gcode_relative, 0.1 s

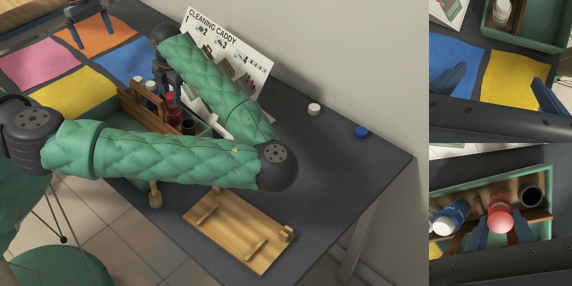R 522 -303 964, 0 0 -100, -24 -97 0, 40. L 584 37 1025, -9 -39 -92, -98 22 0, 110. Base. Camera -372 -985 1929, 59 35 -72, 51 -86 0

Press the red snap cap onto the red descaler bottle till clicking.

T1 G91 G1 X-0.1 Y-0.3 Z-1.9 A0.0 B0.0 C0.0 S29.6
